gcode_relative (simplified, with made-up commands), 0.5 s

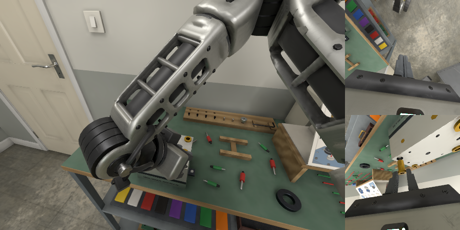R 328 -136 160, 31 -65 -69, 90 43 0, 22. L 334 260 224, 0 0 -100, -19 98 0, 0. Base. Head -21 36. Camera 122 -31 445, 75 -28 -59, -35 -94 0

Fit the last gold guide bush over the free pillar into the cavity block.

T1 G91 G1 X0.0 Y0.1 Z-6.1 A1.5 B0.3 C0.0 S11.8
T2 G91 G1 X0.0 Y0.0 Z0.0 A0.0 B0.0 C0.0 S5.0
